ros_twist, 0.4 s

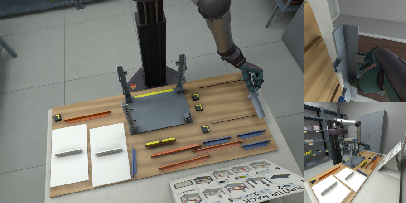R 473 392 71, 81 0 -59, 0 100 0, 0, tips 15 40 124, 24 54 126, 6 54 125, -10 40 62, -21 39 56. Base. Camera 931 -137 992, -47 4 -88, 19 98 -5

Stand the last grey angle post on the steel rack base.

twist: {linear: {x: 0.001, y: 0.001, z: -0.001}, angular: {x: 0.00, y: 0.00, z: 0.00}}
gripper: {position: 0.000}
thumb: {thumb_x: 0.000, thumb_y: 0.000, thumb_z: 0.000}
index: {index_x: -0.001, index_y: 0.000, index_z: -0.003}
middle: {middle_x: 0.000, middle_y: 0.000, middle_z: 0.000}
ring: {ring_x: 0.000, ring_y: 0.002, ring_z: -0.006}
little: {little_x: -0.002, little_y: 0.000, little_z: -0.004}
cmd_vel: {linear: {x: 0.000, y: 0.000}, angular: {z: 0.000}}
